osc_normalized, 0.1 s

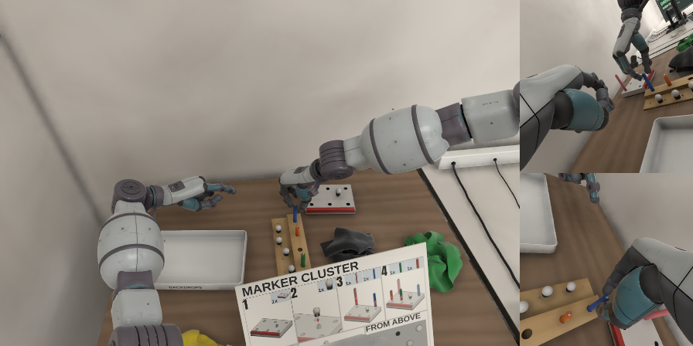R 774 0 96, 0 -1 -100, 82 57 -1, 5, tips 22 41 153, 24 77 154, 9 54 92. L 824 250 121, 16 -47 -87, -27 83 -49, 0, tips 44 -96 117, 40 -136 150, 8 -50 80. Base. Camera 28 240 931, 73 -14 -66, -24 -97 -6

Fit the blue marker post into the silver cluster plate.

[0.001, 0.002, -0.009, 0.000, 0.000, 0.000, 1.00, -0.005, -0.032, 0.009, -0.005, 0.029, 0.009, 0.000, 0.000, 0.015, 0.000, 0.000, 0.000, 0.000, 0.000, 0.000, 1.00, 0.000, 0.000, 0.000, 0.000, 0.000, 0.000, 0.000, 0.000, 0.000, 0.000, 0.000, 0.000]
